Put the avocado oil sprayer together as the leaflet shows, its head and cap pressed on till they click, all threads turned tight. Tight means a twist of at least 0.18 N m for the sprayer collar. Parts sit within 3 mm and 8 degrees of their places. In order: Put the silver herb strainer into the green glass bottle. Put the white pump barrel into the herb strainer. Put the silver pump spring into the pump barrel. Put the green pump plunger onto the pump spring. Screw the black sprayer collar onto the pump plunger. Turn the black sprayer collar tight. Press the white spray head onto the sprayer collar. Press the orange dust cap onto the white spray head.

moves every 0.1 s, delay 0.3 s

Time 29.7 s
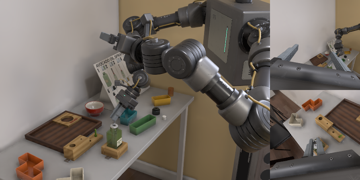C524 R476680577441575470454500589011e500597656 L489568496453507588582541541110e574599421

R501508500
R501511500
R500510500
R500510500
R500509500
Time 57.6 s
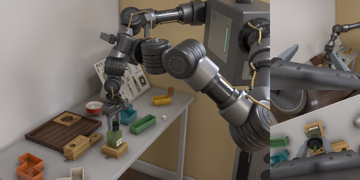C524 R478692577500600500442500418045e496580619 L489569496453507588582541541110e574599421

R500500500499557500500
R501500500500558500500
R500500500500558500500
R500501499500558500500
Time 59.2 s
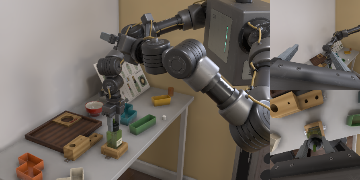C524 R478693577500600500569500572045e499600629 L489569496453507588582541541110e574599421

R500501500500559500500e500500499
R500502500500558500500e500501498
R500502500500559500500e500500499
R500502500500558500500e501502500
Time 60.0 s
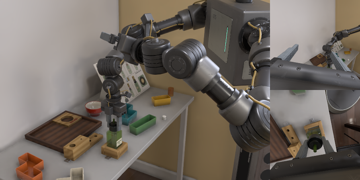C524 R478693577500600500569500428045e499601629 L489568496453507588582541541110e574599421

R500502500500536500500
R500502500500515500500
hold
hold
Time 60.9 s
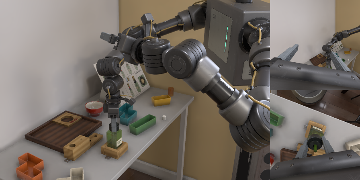C524 R478693577500600500504500400049e500603629 L489568496453507588582541541110e574599421

R501499500500479500500
R500499500500461500500e497489498
R500499500500450500500
R500499500500449500500
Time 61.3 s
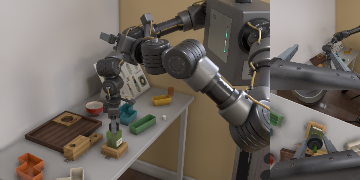C524 R478693577500600500508500400055e500602629 L489569496453507588582541541110e574599421

R501500500500448500500
R500500500500448500500e496484495
R500499500500448500500
R500499500500448500500
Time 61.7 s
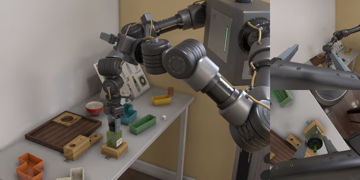C524 R478693577500600500569500427055e498597628 L489569496453507588582541541110e574599421

R500499500500448500500
R500499500500448500496
R500499500500448500500
R500499500500451500500e498486492
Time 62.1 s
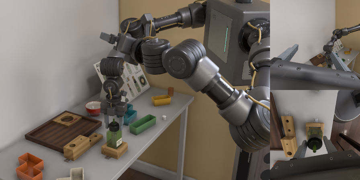C524 R478693577500600500600500491055e497592625 L489569496453507588582541541110e574599421

R500500500500468500500
R500500500500487500500
hold
R500499501500500500494
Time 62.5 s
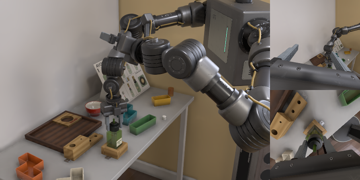C524 R478693577500600500583500556051e496587623 L489569496453507588582541541110e574599421

hold
R500500500500501500494
R500500500
hold
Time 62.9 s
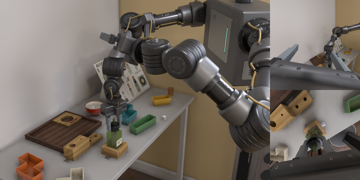C524 R478693577500600500579500561045e496587623 L489569496453507588582541541110e574599421

hold
R500500500500522500500
R500501500500544500500
R500501500500556500500e503514509
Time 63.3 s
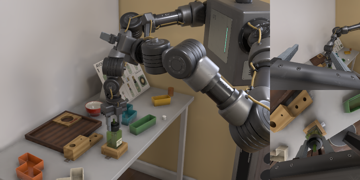C524 R478693577500600500580500560044e496587623 L489568496453507588582541541110e574599421

R500501500499556500500
R500501500500557500500
R500502500500557500500
R500502500500557500500e503514504
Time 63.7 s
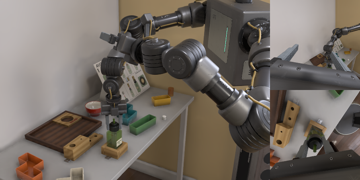C524 R478693577500600500600500507044e497590625 L489568496453507588582541541110e574599421

R500502500500553500500
R500502500500536500500
hold
hold
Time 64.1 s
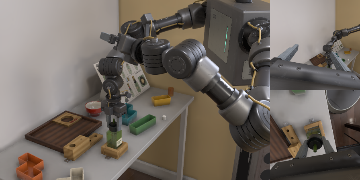C524 R478693577500600500571500429045e498597627 L489569496453507588582541541110e574599421

hold
hold
R501502500500513500500
R501502500500525500500
R501502500500532500500
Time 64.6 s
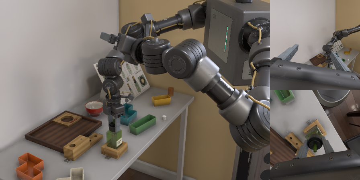C524 R478693577500600500560500420044e499598628 L489568496453507588582541541110e574599421

R501501500500530500500
R501501500500521500500
hold
hold
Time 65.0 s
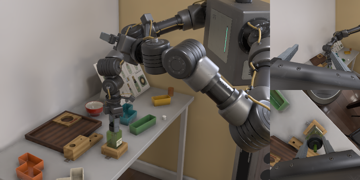C524 R478693577500600500532500405045e499601628 L489569496453507588582541541110e574599421

hold
R500500500500501500511
hold
R500499500
hold
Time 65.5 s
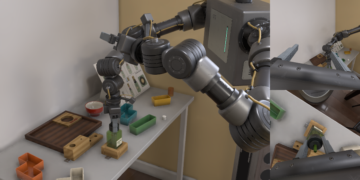C524 R478693577500600500521500402044e500602629 L489569496453507588582541541110e574599421

hold
R500500500
hold
hold
hold
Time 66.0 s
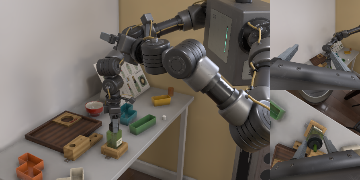C524 R478693577500600500520500402055e500602629 L489569496453507588582541541110e574599421

hold
R501485501499497501500e496489507
R502469502498492502500e491472513
R506455508497483504500e488457524
R515453515497474505497e492458537
R526464526496465507500e497469549
R534480535496459509500
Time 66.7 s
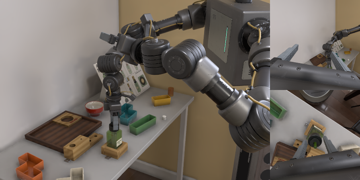C524 R478687578499600499525499403055e498597631 L489569496453507588582541541110e574599421

R539498540498458511500
R539507541499459512500
R539514541502460513500
R539515541504461514496
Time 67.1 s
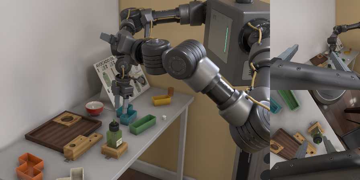C524 R489673589489599491570501428052e497584655 L489569496453507588582541541110e574599421

R539515540506462516500
R538514541508463516495
R537514540511464516500
R534513538512466516500
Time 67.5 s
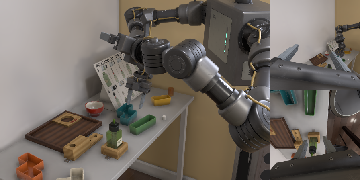C524 R504678605477596484595518476050e505591674 L489569496453507588582541541110e574599421

R526510528510475512500
R515506518507485508500
R509503510504491505500
R507503508504493504500e522511519
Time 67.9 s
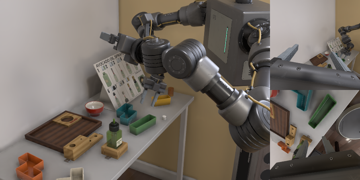C524 R517683619466592483590537521047e513599685 L489568496453507588582541541110e574599421

R508503508504493503500e524513520
R508503508504493503500e528514522
R509503508503493503500e538515527
R509502507503493504500e547516530
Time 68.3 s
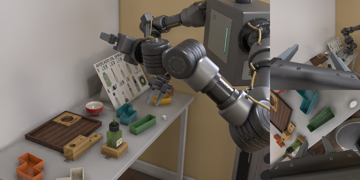C524 R522685625460590485581543540047e525606696 L489569496453507588582541541110e574599421

R509502506503493504500e558520530
R508501506503492504497e564520528
R507501506504493504500e566520522
R505500508504493504500e565520516
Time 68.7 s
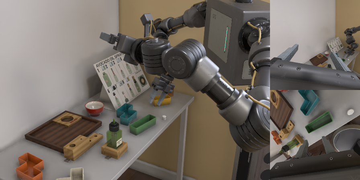C524 R526687629457589485575544550047e543613707 L489569496453507588582541541110e574599421

R504500507504494504500e564521508
R504500508504494504500e564521503
R505501508504494504500e562521497
R504501509504494504500e559518494
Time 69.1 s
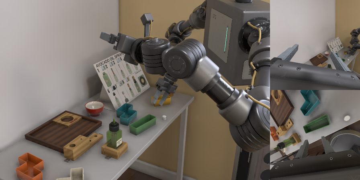C524 R529688632455588486567544559044e568620714 L489568496453507588582541541110e574599421

R505502508504494504500e555517490
R505502509504494504500
R506503509505494504500
R506502509505494504500
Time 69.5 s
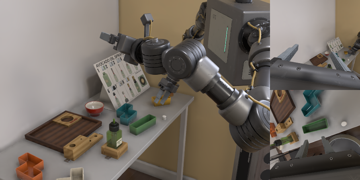C524 R532688635452587487560543567044e590627713 L489568496453507588582541541110e574599421

R510504511507492505500
R516506519512486507500
R523509526517481509500
R528514532522478510497
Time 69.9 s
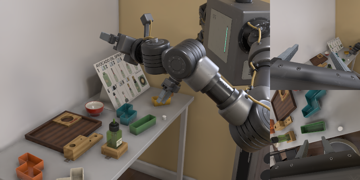C524 R535689639449585488551541575044e608630708 L489569496453507588582541541110e574599421

R529524534526476511500
R525532529525478510500
R516537518520483507500
R507534509513489504500
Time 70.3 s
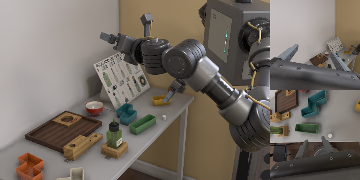C524 R542693648443582493529529591044e628627702 L489568496453507588582541541110e574599421

R502524503507494502500
R501514501503498501500
hold
R500501499500500500500
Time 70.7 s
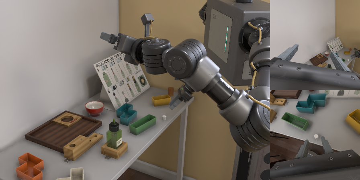C524 R550707657435576500502502600041e639627694 L489569496453507588582541541110e574599421

hold
hold
R491510500500500500495
R483520500
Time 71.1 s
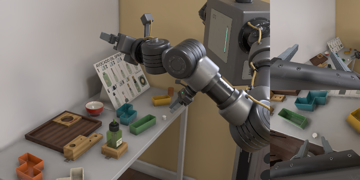C524 R550710657434575500501500600041e640628693 L489568496453507588582541541110e574599421

R479525501500500500494
R480524501500500500494
R484518501
R490511500
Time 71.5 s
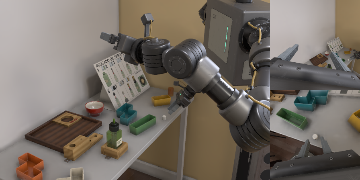C524 R547713657434575501501500600036e637632692 L489568496453507588582541541110e574599421

R496505500
hold
hold
hold
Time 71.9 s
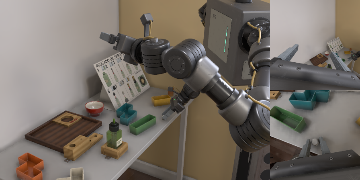C524 R540721657434575501501500600030e631638690 L489569496453507588582541541110e574599421

R500500500500500500470
hold
hold
hold
hold
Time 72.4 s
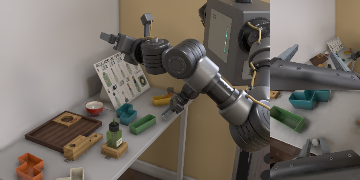C524 R540721657434575501501500600022e631638690 L489569496453507588582541541110e574599421

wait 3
R494487500500499500500
R485474500500497500500
R471464500500495500500
R460462499500494500500
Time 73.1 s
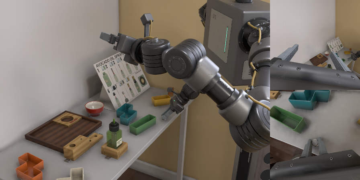C524 R539720657434575500501500600021e630637690 L489569496453507588582541541110e574599421

R456462491500492500500
R456463483500491500500
R459465472500490500500
R462468464500489500500
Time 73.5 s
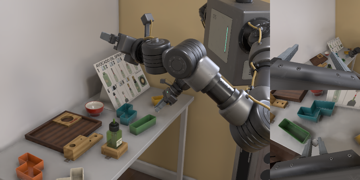C524 R525705656434575495493500600021e619634700 L489568496453507588582541541110e574599421

R465472458499489500500
R467473456499489500500
R469475453500489499500
R471477451500488499500
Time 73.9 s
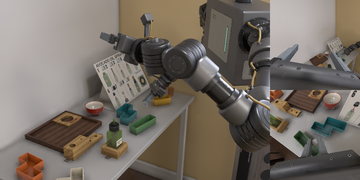C524 R510692642436575486479500598021e599637704 L489568496453507588582541541110e574599421

R473479448500488499500
R477482446499489499500
R479485444499489500500
R481486443499489500500
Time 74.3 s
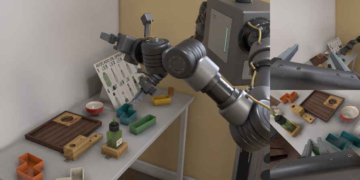C524 R499684626438575478466499594021e580640701 L489568496453507588582541541110e574599421

R482486442500489499500
R482487444500489499500
R484489450500490499500
R488491460500492500500e472501463
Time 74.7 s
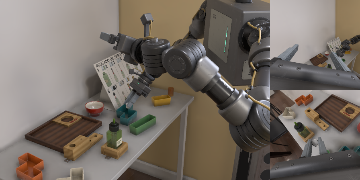C524 R490676600443575467450500587021e549643683 L489568496453507588582541541110e574599421

R492492473500495500500e482501474
R496495484500497500500
R498498494
hold
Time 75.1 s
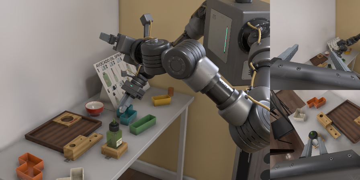C524 R484673583447576461441500581021e536643668 L489569496453507588582541541110e574599421

R500500500
hold
hold
R491503494
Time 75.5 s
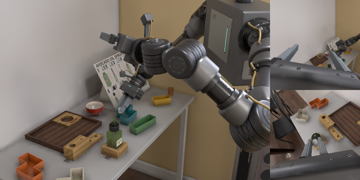C524 R484672582448576461440500580021e535643666 L489569496453507588582541541110e574599421

R483506488
R481508486
R485508489
R492508494
R497509498
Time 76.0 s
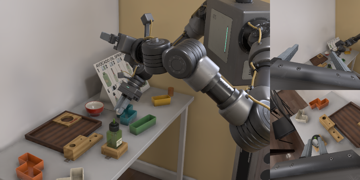C524 R479674578448576461440500580021e534644663 L489568496453507588582541541110e574599421

R500509501
R500509501
R501510501
R501513500
